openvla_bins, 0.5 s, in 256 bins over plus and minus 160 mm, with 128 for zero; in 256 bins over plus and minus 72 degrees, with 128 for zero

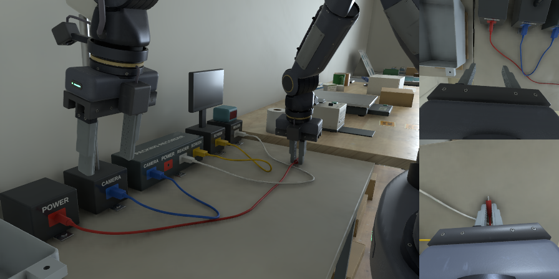R 242 53 923, 9 89 44, 84 17 -51, 11. L -137 24 452, -20 90 38, 53 -23 82, 60. Base. Camera 322, 2 -96 -29

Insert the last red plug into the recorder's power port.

127 109 119 128 125 127 0 128 128 128 128 128 128 139 128 128 128
